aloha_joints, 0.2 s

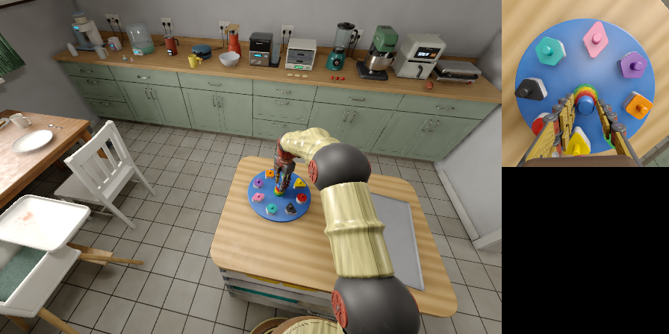R joints -24 38 23 69 0 50 -119, 677 285 95, 0 0 -100, 61 79 1, 38. Torso joints 307. Base. Camera 54 222 915, 62 22 -75, 33 -94 0
[-0.413, 0.658, 0.401, 1.200, 0.002, 0.871, -2.077, 0.29, 0.307, 0.000, 0.000, 0.000]

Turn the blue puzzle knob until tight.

[-0.413, 0.658, 0.401, 1.199, 0.002, 0.871, -2.075, 0.18, 0.307, 0.000, 0.000, 0.000]
